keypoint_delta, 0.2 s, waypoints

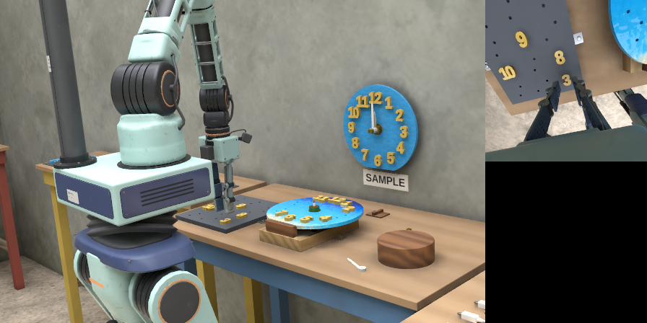R -88 470 1643, -1 100 0, 66 0 -75, 31. Base. Camera 535, -2 21 98, 100 8 0

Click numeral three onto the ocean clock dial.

R501502500499499500499499500 B500500500
